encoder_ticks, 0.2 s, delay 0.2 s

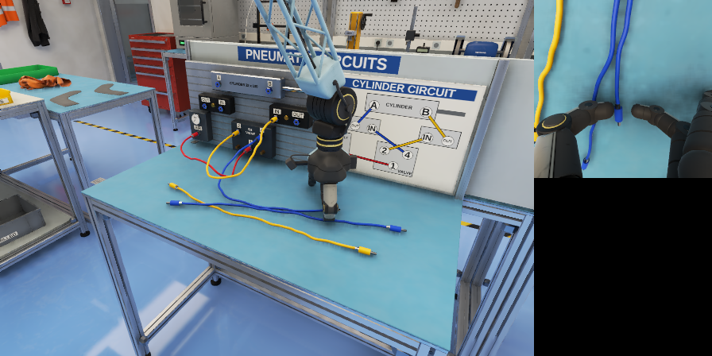R joints 41 68 5 78 -11 32 -50, 668 -486 803, 1 -4 -100, 94 35 0, 25, tips 0 -26 157, 30 125 157, 0 23 159, -30 125 157. Torso joints 656. Base. Camera -16 -624 1268, 80 36 -48, 41 -91 -1
2517,2826,2104,2941,1919,2408,1474,25,0,-26,157,30,125,157,0,23,159,-30,125,157,656,0,0,2048

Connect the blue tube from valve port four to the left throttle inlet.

2537,2828,2129,2946,1888,2398,1400,14,0,-20,158,30,125,157,0,16,160,-30,125,157,655,0,0,2048
